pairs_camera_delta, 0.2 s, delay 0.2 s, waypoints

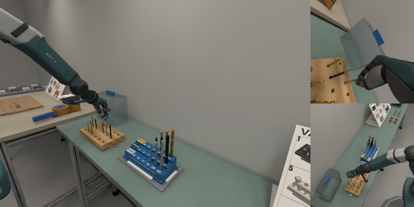R -279 76 841, 24 91 33, 21 -38 90, 0, tips 15 39 124, 16 57 126, 7 44 69. Base. Camera 460, 2 -94 -33

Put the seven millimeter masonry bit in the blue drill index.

position x=+2 y=-31 z=-11 grip=+1 thumb thumb_x=+1 thumb_y=+7 thumb_z=-2 index index_x=+1 index_y=-7 index_z=-3 middle middle_x=+0 middle_y=+0 middle_z=-3 | base forward=+1 left=+0 turn_left=+0.0
